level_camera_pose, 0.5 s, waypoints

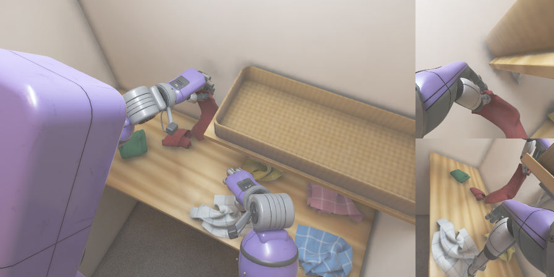R 37 785 258, 0 100 0, -40 0 92, 96, tips 15 -12 123, 21 106 124, 4 107 125, -13 107 122. L -39 681 521, 33 88 33, -63 47 -62, 0, tips 18 -46 122, 21 -60 126, 3 -54 124, -13 -52 122. Base. Camera 1748, -4 87 49, 100 5 0
R509696315500600500460500592096t500500500i500500500m500500500r500500500 L490670380533588533437547438000t500500500i500500500m500500500r500500500 B500500500

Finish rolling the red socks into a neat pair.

R509696315501600500460500592096 L491675378533589531435545439000t504466478i498530486m502509495 B499500500
